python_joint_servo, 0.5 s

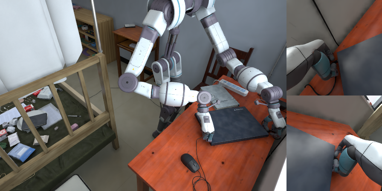R joints 11 48 -30 113 3 -82 87, 524 -377 417, 3 0 -100, 70 -72 2, 2, tips 19 41 133, 27 71 136, 9 56 78. L joints 44 5 -38 65 20 -56 7, 795 -57 408, 0 1 -100, -90 43 0, 4, tips 24 -41 133, 27 -76 135, 8 -54 93. Torso joints 563. Base. Camera 728 -1124 1323, -53 55 -64, 72 69 -1
right.servo_j([0.186, 0.833, -0.523, 1.971, 0.059, -1.436, 1.514])
right.gripper.move(0.002)
right.move_thumb(0.019, 0.041, 0.133)
right.move_index(0.027, 0.071, 0.136)
right.move_middle(0.009, 0.056, 0.078)
left.servo_j([0.773, 0.079, -0.661, 1.128, 0.345, -0.969, 0.121])
left.gripper.move(0.004)
left.move_thumb(0.024, -0.041, 0.133)
left.move_index(0.027, -0.076, 0.135)
left.move_middle(0.008, -0.054, 0.093)
torso.move(0.563)
base.move(0.000, 0.000, 0.000)

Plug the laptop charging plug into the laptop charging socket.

right.servo_j([0.188, 0.832, -0.523, 1.970, 0.055, -1.437, 1.515])
right.gripper.move(0.000)
right.move_thumb(0.021, 0.051, 0.128)
right.move_index(0.029, 0.062, 0.130)
left.servo_j([0.775, 0.079, -0.662, 1.125, 0.345, -0.972, 0.120])
left.gripper.move(0.000)
left.move_thumb(0.024, -0.046, 0.133)
left.move_index(0.028, -0.068, 0.136)
